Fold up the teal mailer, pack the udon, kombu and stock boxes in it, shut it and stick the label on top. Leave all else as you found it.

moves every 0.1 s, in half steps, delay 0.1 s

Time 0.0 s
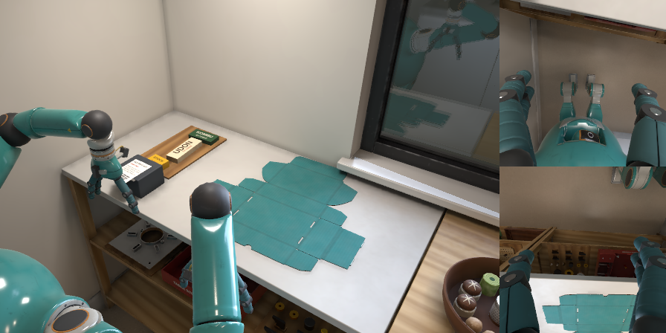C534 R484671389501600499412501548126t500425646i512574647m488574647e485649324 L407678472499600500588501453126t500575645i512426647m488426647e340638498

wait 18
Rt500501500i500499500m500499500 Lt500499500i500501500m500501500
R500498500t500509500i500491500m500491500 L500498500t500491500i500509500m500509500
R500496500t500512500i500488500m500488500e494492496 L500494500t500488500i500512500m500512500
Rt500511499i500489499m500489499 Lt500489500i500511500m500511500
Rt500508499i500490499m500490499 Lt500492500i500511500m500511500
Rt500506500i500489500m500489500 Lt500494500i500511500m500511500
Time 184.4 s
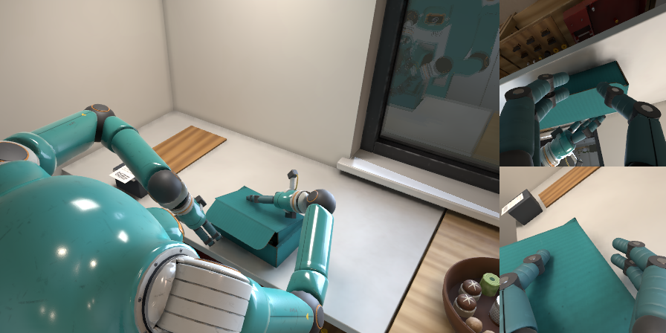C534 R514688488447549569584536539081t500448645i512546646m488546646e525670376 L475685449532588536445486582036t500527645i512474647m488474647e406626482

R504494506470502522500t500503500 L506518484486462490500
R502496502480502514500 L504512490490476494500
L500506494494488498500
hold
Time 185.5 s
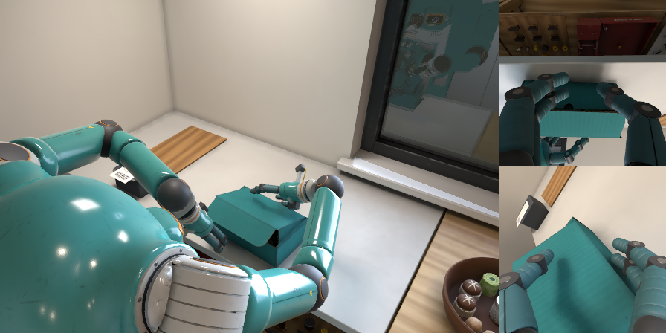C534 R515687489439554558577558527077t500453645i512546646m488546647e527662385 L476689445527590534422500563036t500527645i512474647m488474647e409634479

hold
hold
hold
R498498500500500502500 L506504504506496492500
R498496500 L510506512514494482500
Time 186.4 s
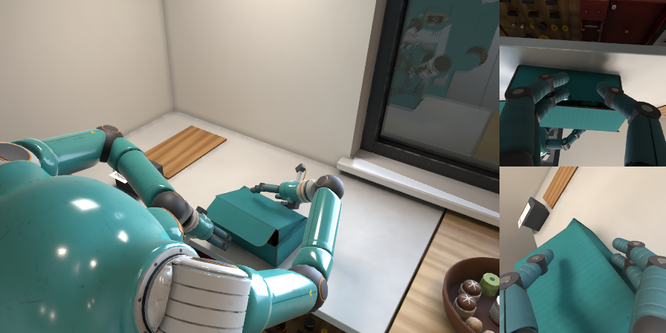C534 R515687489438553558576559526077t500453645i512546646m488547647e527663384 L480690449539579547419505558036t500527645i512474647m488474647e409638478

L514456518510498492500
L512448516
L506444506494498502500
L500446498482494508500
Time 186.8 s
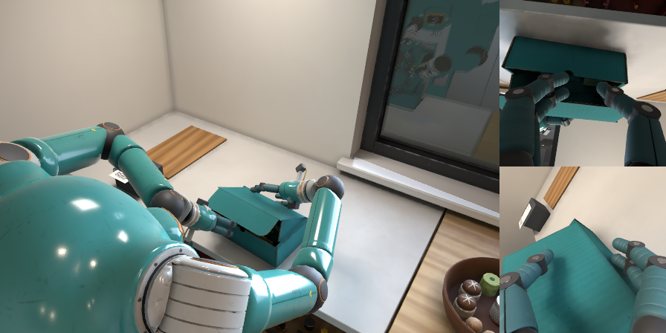C534 R515686489438553559576559527077t500453645i512546646m488546646e527663384 L483681453544571554418507557036t500527645i512474647m488474647e410634479

L496450492472490514500e506462508
L496454492466488518500e506448510
L506462504464488518500e504442510
L514478516464488518500e502462506
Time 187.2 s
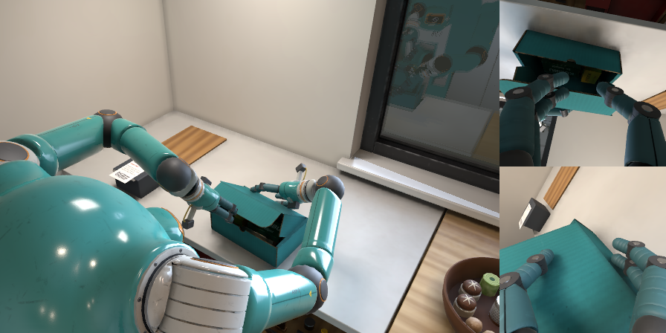C534 R515686489438552559576559527077t500453645i512546646m488546646e527663384 L482670452534584543414509550036t500527645i512474647m488474647e411626481

Rm500499500 L516500518472490516500
Rm500499501 L514520516484496510500
L510536512496500502500
Rm500499501 L508544510506500496500
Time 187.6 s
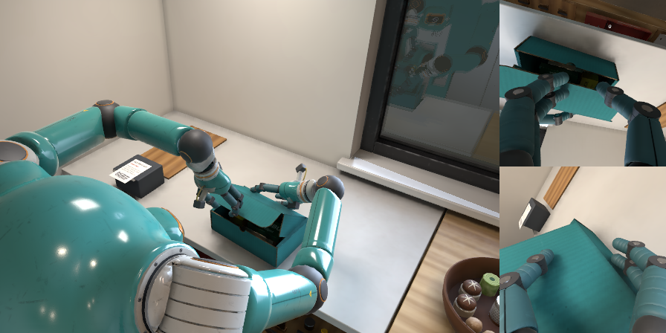C534 R515686489438553559576560527077t500453645i512546646m488546646e527663384 L485669455521594527410509542036t500527645i512474647m488474647e412622481

L510544514512500492500
L516540520514500490500
L520534526512500490500m500499500
L522526530510500490500
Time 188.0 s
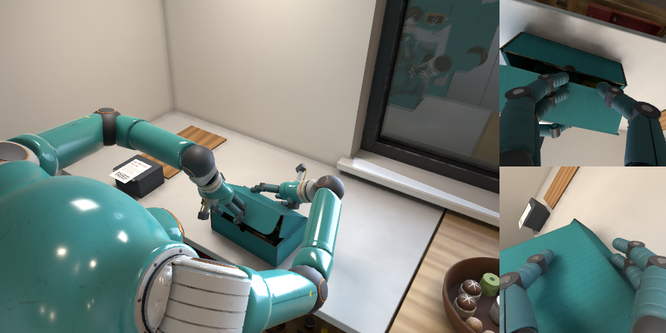C534 R515686489438553559576559527077t500453645i512546646m488546647e527663384 L488678458526591533410510543036t500527645i512474647m488475647e411627481

L520518526508500492500
Rm500498499 L514512520508500496500
L508506512504500498500m500498501
hold
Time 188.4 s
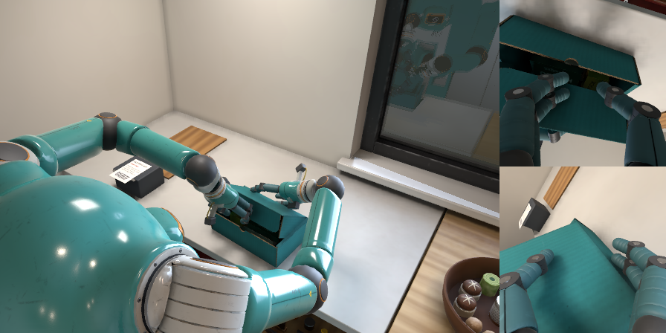C534 R515686489438553559576559527077t500453645i512546646m488547647e527663384 L492682463531587538411512544035t500527645i512474647m488475646e411629480

Lm500497501
hold
Rm500497500 Lm500497501
R498504498504500496500 L500508504496500504500
R496506496510500492500 L498516504490500508500m500496501
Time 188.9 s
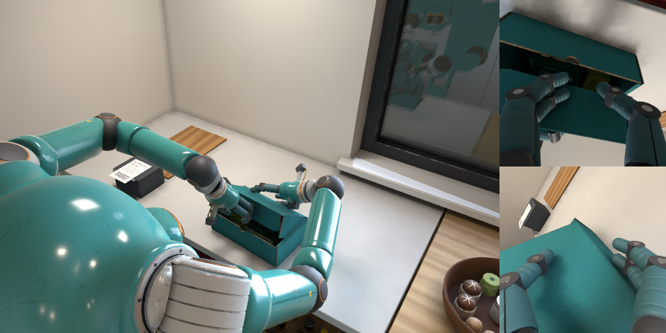C534 R515686489438553559576559527077t500453645i512546646m488547646e527663384 L492682463532587539411513544035t500527645i512474647m488475646e411629480

R496506496514502490500 L496520500486498510500
R496506494514502490500 L496520494486498510500m500497501
R496506496512500490500 L494518492488500510500
R496506496512498490500 L494514492488500510500
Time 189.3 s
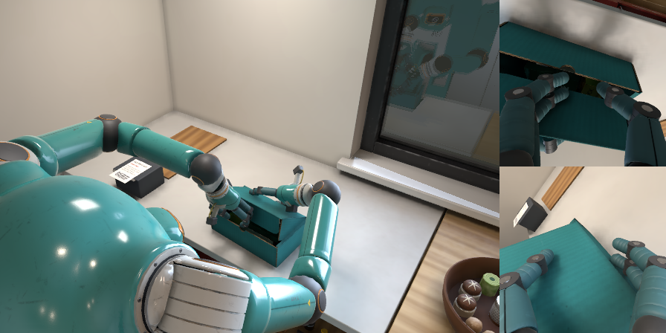C534 R514687488442551563580552530076t500453645i512546646m488546646e526667380 L491686463527591532410511543036t500527645i512474647m488474646e411630480

R496506496512500490500 L496512494
R496508498514500488500t500500501 L496510494m500498501
R496508498522500482500 L496506494
R496508498528500476500m500500501 L498502496
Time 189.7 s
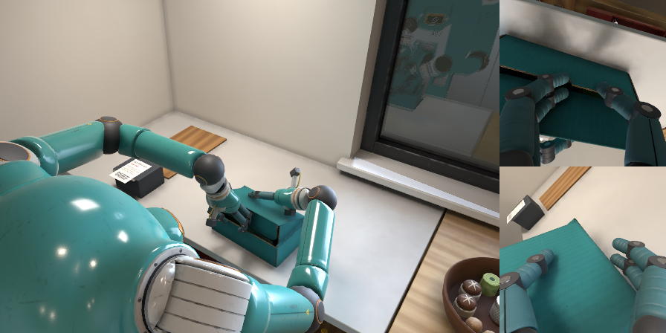C534 R514688488446550568583543535076t500453645i512546646m488545646e525670377 L490689462522594527410509543036t500527645i512474647m488473647e411632479

R496508496528500476500m500501500 L496498496
R494512496526498478500t500501500m500502500 L494496494500500500500m500499500
R494514496522498480500 L492492490
R496516498522500482500 L488490488500502500500t500496500i500504500m500505500
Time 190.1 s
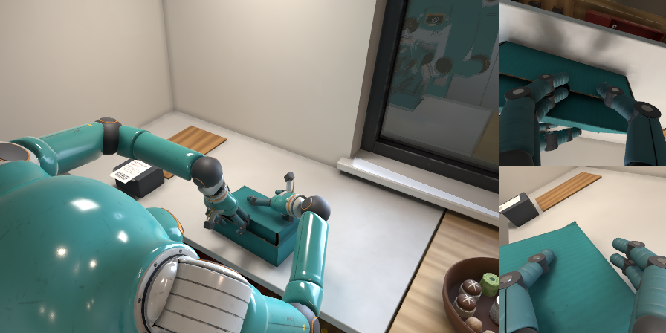C534 R513688487454542578589520542076t500453646i512546646m488545647e522676371 L489690460522594526410509543036t500527645i512474647m488473647e410632479

R498514498520500482500 L478484496504514504500i500505500m500506499
R498510500520500482500 L466480504506526508500t500499500i500501500m500502499
R498508500518500484500 L460474518508538512500t500494499i500505499m500506499
R498510498514502486500 L460474528508546514500t500498500i500501500m500502500
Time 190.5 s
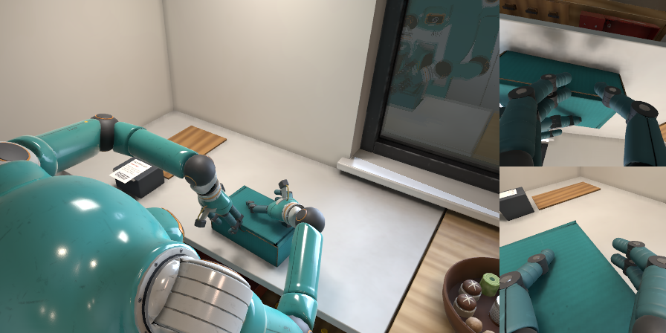C534 R513689487458536583590503544076t500453646i512546646m488546647e519679366 L484687459522594527415505552029t500524645i512478647m488477647e407629481

R498508500512502490500 L468478528508540512500t500495499i500505499m500504499
R500510500508500492500 L476484520506528508500t500501500i500500501m500499500
R500512502504500494500t500499500 L486492510504516504500i500499500m500499500
Lt500502501
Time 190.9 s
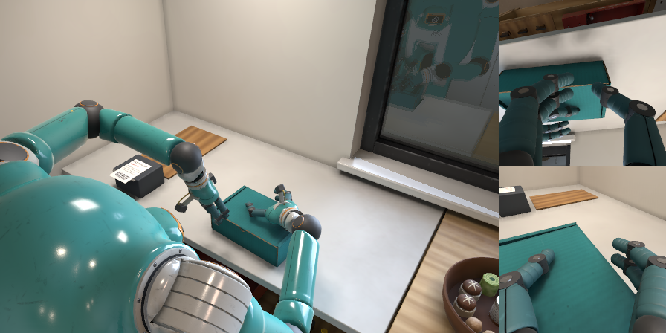C534 R513690486461531587590494543075t500454646i512546646m488546647e517681364 L477682464522594527431495572023t500520645i512480646m488480646e399622484

hold
hold
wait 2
L502500504
hold
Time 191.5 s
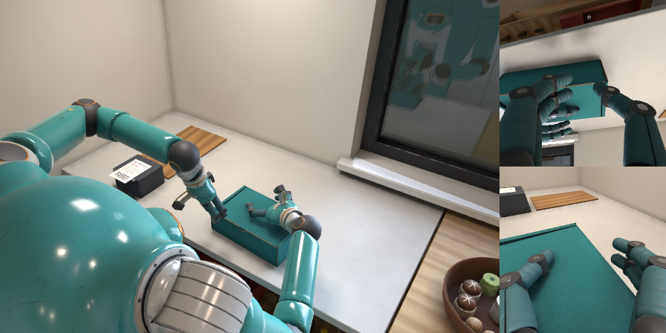C534 R513689487461530587590493543076t500453645i512546646m488546647e517681364 L476682464522594527435494575026t500522646i512479646m488479646e398622484

hold
hold
R500506502 L486498514504504502500
R500500500 L468496530510508504500e468480506
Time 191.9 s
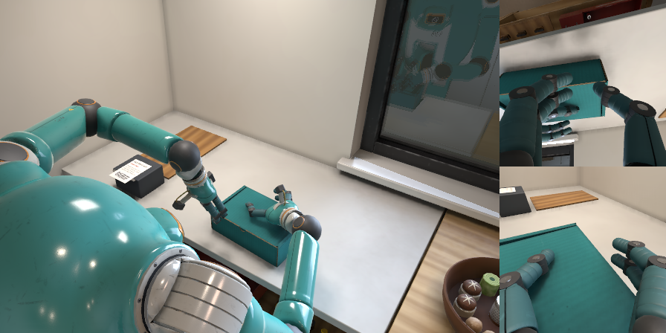C534 R513689487461530587590493543076t500453645i512546646m488546647e517681364 L476682465522594527435494576026t500522646i512479646m488479646e398622484

R504490498496498492500t500499500 L445496553518514506500e440470507
R508482496490496490500t500503500i500495500m500496500 L425496569524520506500
R514478490482492486500t500511500i500488500m500488500 L413496579528526508500
R518484486476490482500t500511500i500488500m500488500 L407496583530526508500
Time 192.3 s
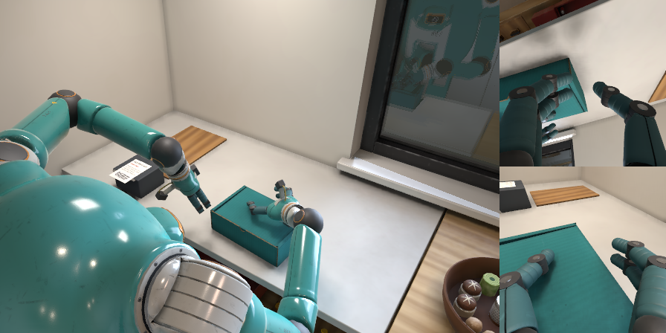C534 R514687486460537584588491546072t500455645i512544646m488544647e520680365 L463680477522590538445480581026t500522646i512479646m488479646e386616485

R522486484472488480500t500512500i500488500m500488500 L403496581532526508500
R522488482470488478500t500512500i500488500m500488500 L399498573530526508500
R522488482468488478500t500512500i500488500m500488500 L391500563530526510500
R522488482468488478500t500512500i500488500m500488500 L383500555530524508500
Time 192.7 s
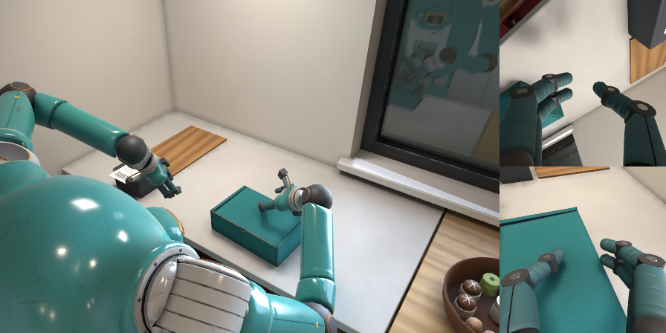C534 R518684482461559570582488556042t500470646i512528646m488529647e530671369 L442679495527580553463458583026t500522646i512479646m488479646e361609481

R522488482468486480500t500512500i500488500m500488500 L381500549530524508500
R520488482470486480500t500509500i500492500 L381500545528524508500
R520488484470486478500t500506498i500495499m500495499 L383498545530524508500
R522488484468488478500t500503500i500497500m500497500 L385500543530524508500
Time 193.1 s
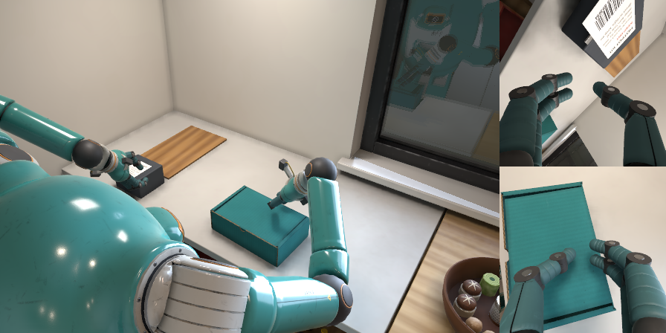C534 R522682478466579551575490566016t500483646i512516647m488516647e537660376 L416679505533569564481438576026t500522646i512479646m488479646e336600466

R520488484468488480500t500505499i500497499m500496499 L402502529532526508500
R518490484470488480500t500500501i500499500m500498500 L422506511534528508500
R518490486472488480500t500505499i500496499m500496499 L446510493536532510500
R518490486474488480500t500512495i500490497m500490497 L462512478538534510500
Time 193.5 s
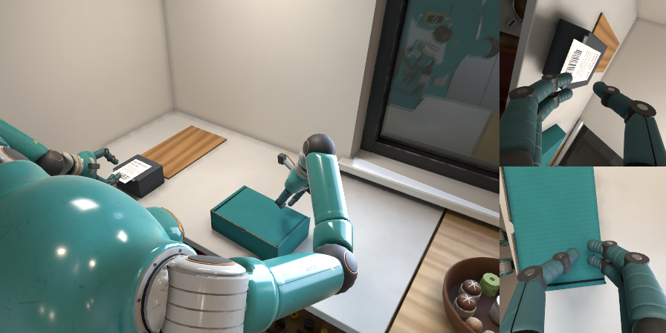C534 R527680473475593528567496574010t500487645i512514646m488513646e540649385 L396679510543555572499421561026t500522646i512479646m488479646e326591454

R514492488478490486500t500501500i500500501m500499500 L474514472540534510500
R510494492484494490500t500496502i500502501m500502501 L478514470538534508500
Ri500504502 L484510476528526506500
L490504484518516504500
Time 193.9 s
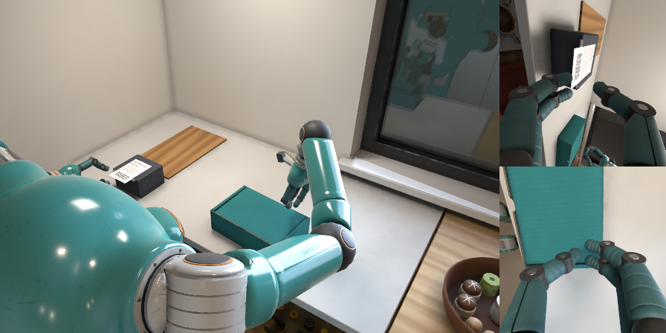C534 R530679471483598513562500578003t500490644i512511646m488510646e539641391 L391682506556540573515409538026t500522646i512479646m488479646e325593453

L496502492510510502500
hold
hold
hold
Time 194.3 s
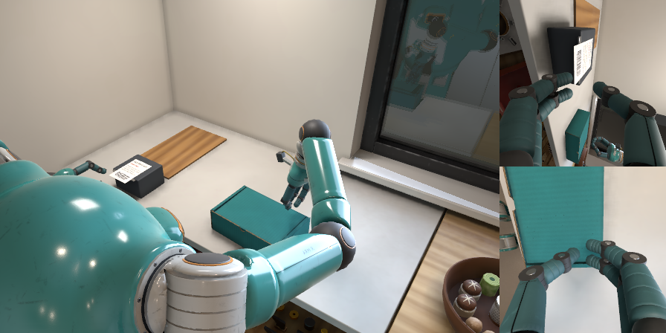C534 R530678471483598513562500578007t500487645i512512647m488511646e539640391 L389682503561534571520406528026t500522646i512479646m488479646e325594453

L504508508506498498500t500498499
L508518516510498494500t500495498i500503499m500503499
L514528526514500490500t500499500i500501500m500500501e516556534
Re502500500 L518532536518500488500t500497500i500502500m500502500
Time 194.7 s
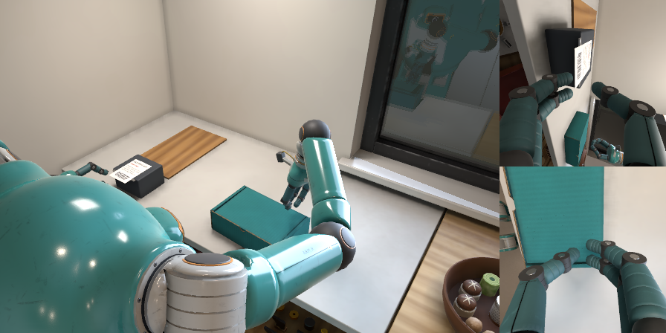C534 R530678471483598513562500578007t500487645i512512647m488511646e539640391 L390685506561529573517404524022t500519644i512480646m488480646e325598455

L522528538516500488500t500501501i500499501m500499501
L522516536514498490500t500497499i500502499m500503499
L516518522508498496500t500500501i500502500m500502500
L510506516504500498500t500498500
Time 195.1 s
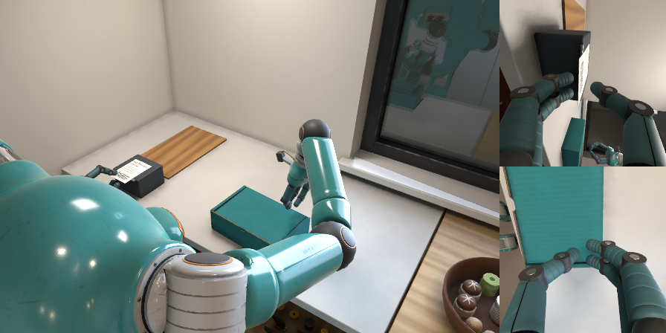C534 R530679471483598513562500578007t500487645i512512647m488511646e539640391 L395690514563515576509401513020t500518645i512481646m488481646e329612461

L504500510502500498500t500495499i500504499m500504499
L502502502t500501500i500500501m500500501
Lm500499501
Lt500498501i500502501m500503501
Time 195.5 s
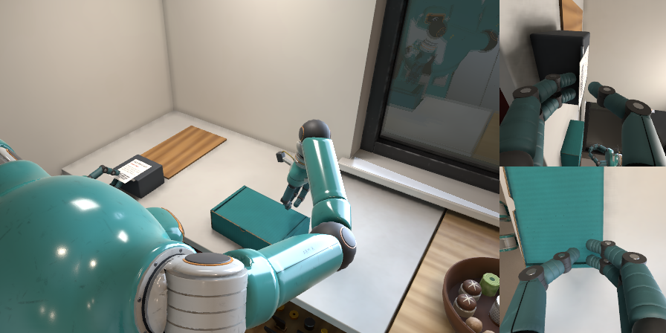C534 R530678471483598513562500578007t500487645i512512647m488511646e539640391 L396690515563514576508401511017t500517645i512483646m488483647e331614462

Li500505500m500506500
Lt500496500i500506499
Lt500495500i500506500m500506500
Lt500495500i500505500m500506500
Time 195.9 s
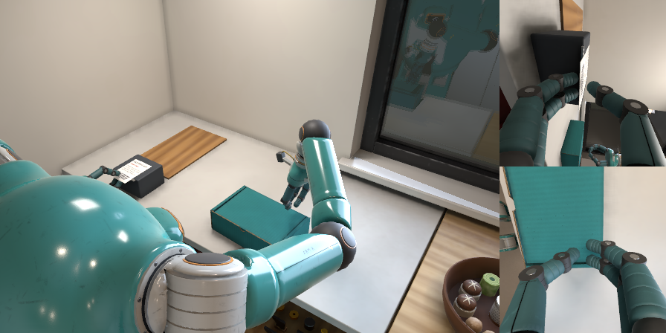C534 R530678471483598513562500578007t500487645i512512647m488511646e539640391 L396690515563514576508401511010t500514645i512486647m488487647e331614462

Lt500495500i500505500m500506499
Lt500495500i500505500m500506499
Lt500495500i500505500
Lt500497499i500502499m500503499
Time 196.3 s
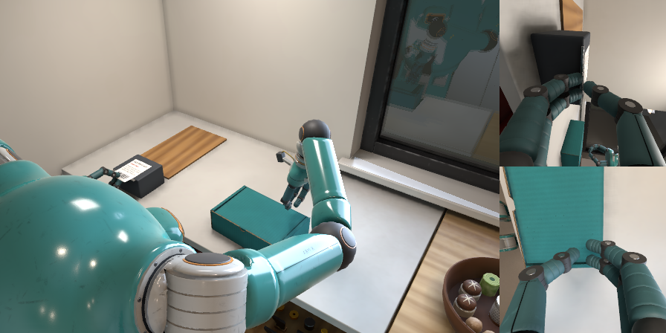C534 R530678471483598513562500578007t500487645i512512647m488511646e539640391 L396690515563514576508401511000t500508646i512493647m488493647e331614462

Lt500495497i500503498m500505498
Lt500493496i500505497m500507497
Lt500493496
Lt500492497i500506498m500508497
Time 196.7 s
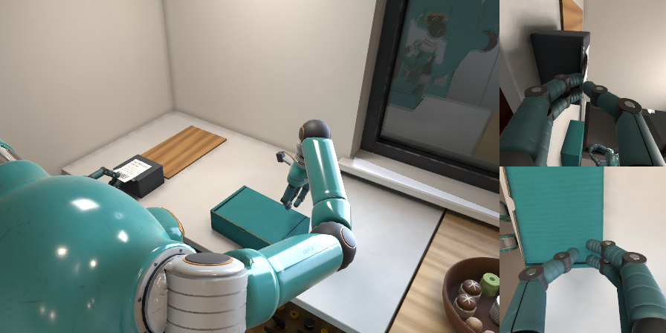C534 R530679471483598513562500578007t500487645i512512647m488511646e539640391 L396690515563514576508401511000t500507645i512494646m488494647e331614462

hold
hold
Lt500492496
hold
L500500498
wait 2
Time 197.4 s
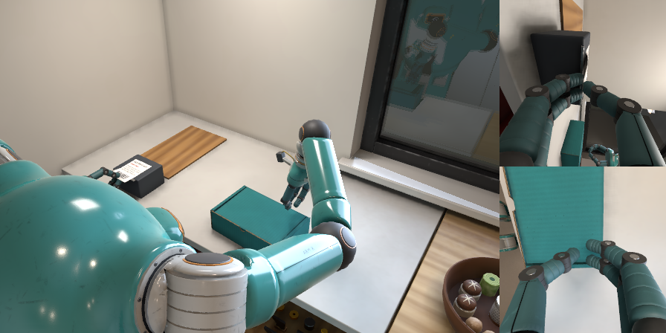C534 R530679471483598513562500578007t500487645i512512647m488511646e539640391 L396690515563514576508401511000t500507645i512494647m488494647e331614462

L496498494
L492496486
L480492470
L469482456500500502500
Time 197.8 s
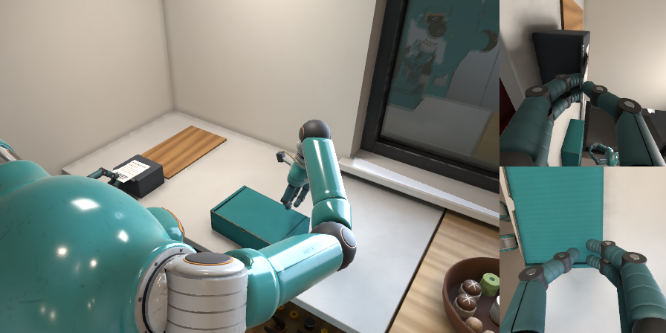C534 R530679471483598513562500578007t500487645i512512647m488511646e539640391 L395690513563514576508401512000t500507645i512494647m488495647e330614462

L459470442496500504500
L457462436492500504500
L469458444490500506500
L496460460490502508500
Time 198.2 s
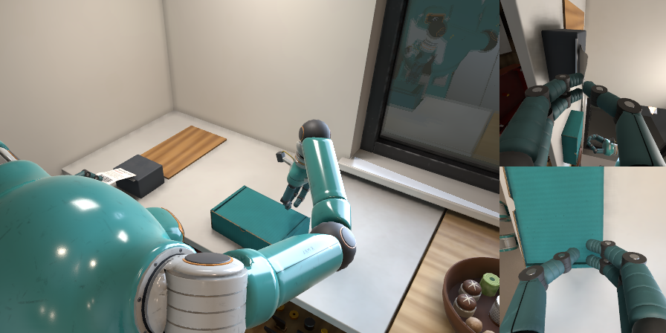C534 R530678471483598513562500578007t500487645i512512647m488511646e539640391 L386683501562519576511402516000t500507645i512494647m488495647e325604456

L536468492490502506500
L574476521492502506500
L600484533494502504500
L614488531496502504500
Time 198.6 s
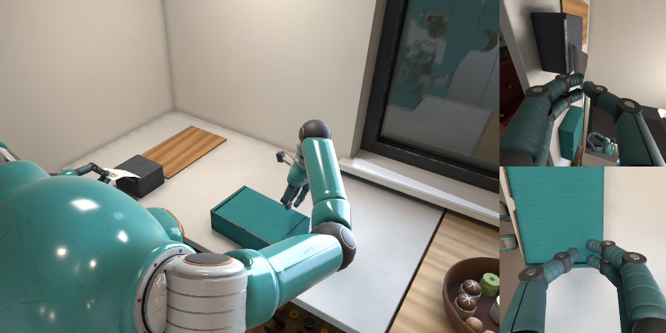C534 R530679471483598513562500578007t500487645i512512647m488511646e539640391 L397677500562527574516404522000t500507645i512494647m488495647e325595453

Re500500500 L620488517496502504500e533538546
L622488501496502504500
L624490491496502502500
L622490487496500502500
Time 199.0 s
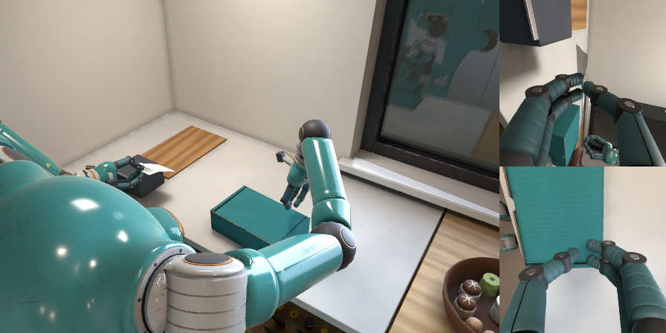C534 R530678471483598513562500578007t500487645i512512647m488511646e539640391 L423675502563531571519405525000t500507645i512494647m488495647e331603462

L624490485496500504500
L622490483496502504500e593544559
L620492481494502504500
L618492477
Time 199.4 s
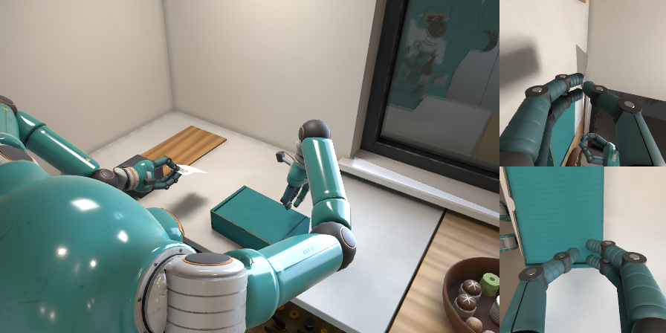C534 R530679471483598513562500578007t500487645i512512647m488511646e539641391 L450673499563534570521406527000t500507645i512494647m488495647e348615475

L610492467496500502500
L602496459494502504500
L597496453494502504500e608522517
L593496449496502504500
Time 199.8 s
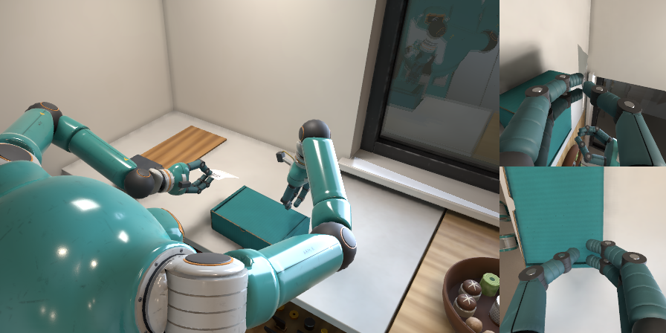C534 R530678471483598513562500578007t500487645i512512647m488511646e539641391 L473672491563539568524408531000t500507645i512494647m488495647e371623483

L593496447496502504500
L591500449494502504500
L589498451494502502500
L581496453496502502500
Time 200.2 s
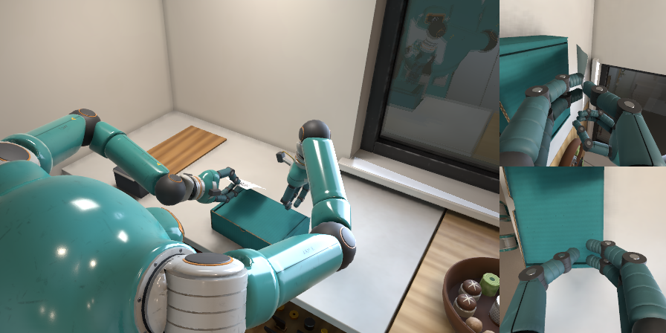C534 R530679471483598513562500578007t500487645i512512647m488511646e539641391 L493671480563543565527410533000t500507645i512494647m488495647e395628483

L562496463496502502500
L540498478
L520500490
hold
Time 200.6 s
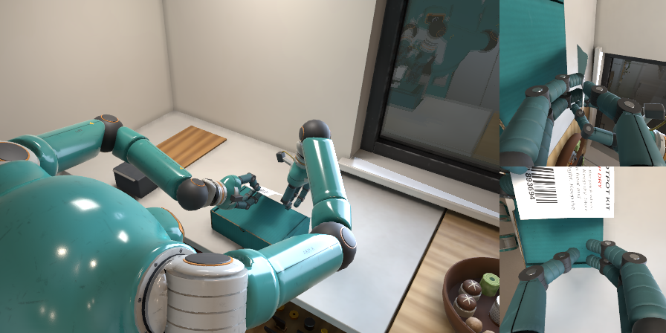C534 R530678471483598513562500578007t500487645i512512647m488511646e539640391 L505671473563545564528411535000t500507645i512494647m488495647e410630480

hold
hold
L496506498496500504500
R498500502 L494516494492500508500
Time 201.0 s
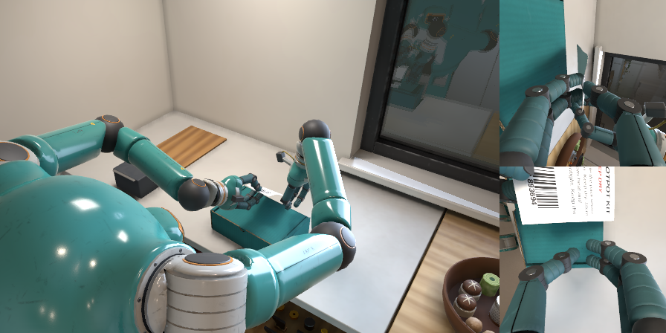C534 R530678471483598513562500578007t500487645i512512647m488511646e539640391 L506671473563545564528411535000t500507645i512494647m488495647e411631480

R490504508498500498500 L490526488486500510500
R480506516496500494500 L486536482480500514500
R464510528492500490500 L484540482480500516500e500498502
R454512537490500486500 L486540484482500514500
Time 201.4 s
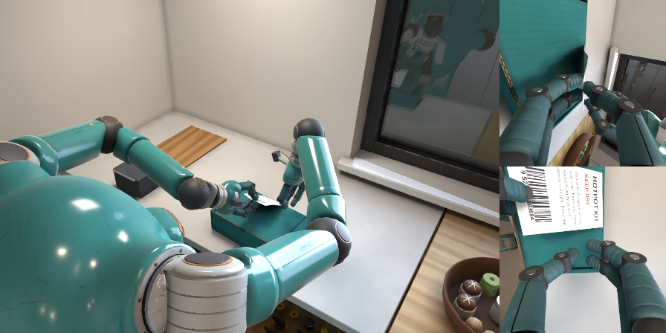C534 R527679473486598511562500578007t500487645i512512647m488511646e537640393 L503677470558558558536419545000t500507645i512494647m488495647e410631480

R450518541490500486500 L490532490486500510500
R456522537492502488500 L494522494492500508500
R468526526
R480528516498500496500 L500504498
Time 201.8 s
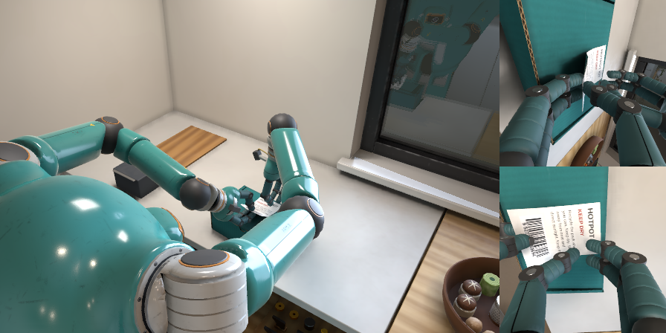C534 R517684481495600503563501578007t500487645i512512647m488511646e526635404 L501684468553566553542425552000t500507645i512494647m488495647e410632480

R490526508 L500500498
R494520504 Lt500495498i500505498m500506497
R500514500 Lt500498499i500502499m500502499
R500514498 Lt500501500i500499500m500499500
